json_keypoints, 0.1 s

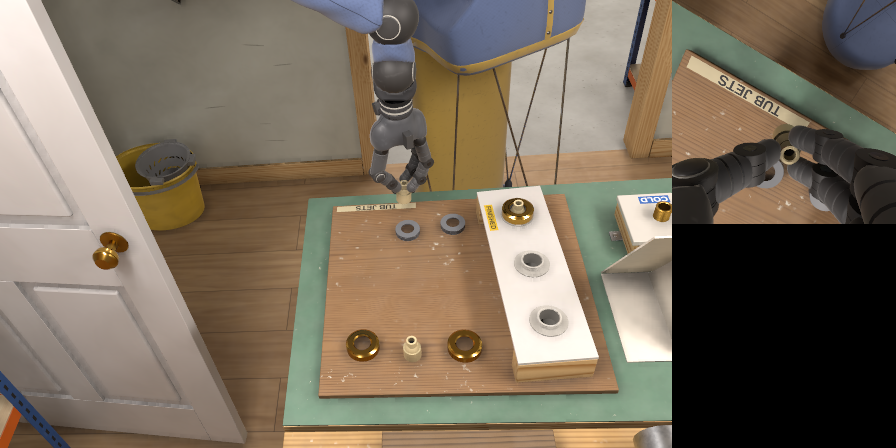R 426 -479 977, -1 0 -100, 0 100 0, 5, tips 0 -14 177, 15 13 179, -15 14 179. Base. Camera 1328 -889 1880, -68 19 -71, 39 91 -13
{"arm": {"points": [426.7, -479.2, 1096.8, 426.0, -491.9, 976.8, 426.0, -466.7, 976.8], "thumb": [0.0, -13.9, 177.1], "index": [15.2, 13.4, 178.6], "middle": [-15.2, 14.3, 178.8]}, "base": [0.0, 0.0, 0.000]}

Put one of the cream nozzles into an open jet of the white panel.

{"arm": {"points": [444.5, -472.8, 1139.6, 443.8, -482.8, 1019.6, 443.7, -462.8, 1019.7], "thumb": [0.0, -10.1, 175.7], "index": [15.2, 10.4, 177.1], "middle": [-15.2, 10.6, 177.3]}}
